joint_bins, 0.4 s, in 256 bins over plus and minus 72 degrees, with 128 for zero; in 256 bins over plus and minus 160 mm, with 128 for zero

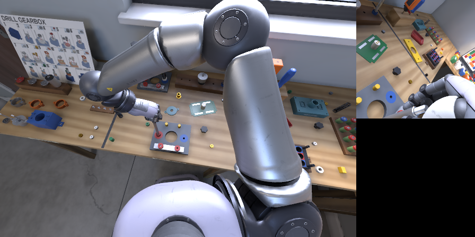R joints 127 -7 63 98 130 97 3, 342 61 188, 0 0 -100, -15 -99 0, 3, tips 11 30 104, 19 47 105, 5 45 104, -9 36 47. Torso joints 814. Base. Head -6 63. Camera 113 -5 617, 45 -5 -89, -10 -99 0

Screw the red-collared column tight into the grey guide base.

120 144 124 122 157 113 190 0 128 128 128 128 128 128 128 128 128 128 128 128 128 128 128 128 128 128
